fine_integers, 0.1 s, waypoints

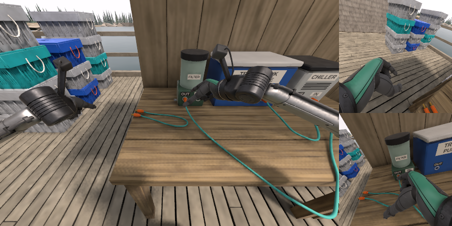R 549 -80 192, 27 69 -67, 93 -37 -1, 72, tips 15 -12 123, 15 106 124, 6 44 75, -10 40 66, -21 39 60. L 520 317 167, 73 -14 -67, -18 -98 1, 16, tips 15 -25 124, 16 -69 125, 6 -43 74, -10 -41 66, -21 -39 59. Base. Head 0 30. Camera 163 0 421, 78 0 -63, 0 -100 0
54941,-8031,19210,-20802,-14069,-9227,7199,1513,-1228,12299,1549,10553,12379,616,4390,7461,-1002,4049,6597,-2140,3881,5976,51983,31680,16737,27896,-2473,12347,1561,1515,-2527,12407,1560,-6862,12498,605,-4314,7419,-1018,-4057,6570,-2118,-3900,5925,0,0,0,-3,5152

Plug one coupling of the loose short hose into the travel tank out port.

55061,-7822,19050,-20843,-13930,-9276,7081,1502,-1014,12353,1545,10358,12437,615,4388,7450,-1061,4020,6665,-2090,3781,6087,51990,31668,16747,27909,-2415,12410,1593,1541,-2515,12385,1548,-6825,12495,569,-4346,7384,-1024,-4063,6590,-2165,-3930,5922,-14,-54,5,106,5153
